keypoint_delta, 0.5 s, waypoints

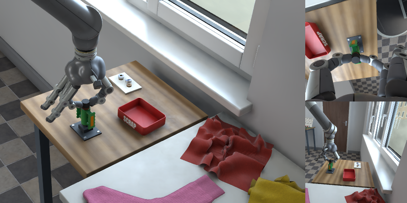R -125 908 1155, 0 100 0, -91 0 -40, 18, tips 0 -23 156, 30 114 166, 0 18 159, -30 114 166. Base. Camera 1007, 5 60 80, 100 -8 0

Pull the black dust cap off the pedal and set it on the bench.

R501484501485501493514501506t500523487i500493505m500465474r500493505 B500500500
